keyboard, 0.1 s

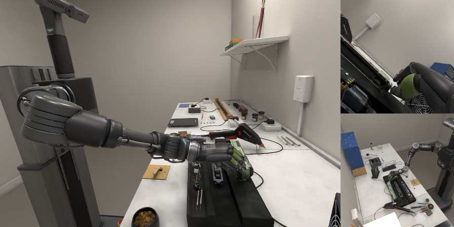R 178 301 434, 61 79 -11, 77 -62 -13, 13, tips 16 35 113, 25 65 113, 7 64 114, -11 65 112, -28 67 99. Camera 391, -2 25 97, 100 8 0

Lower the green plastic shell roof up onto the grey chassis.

> a1 f4
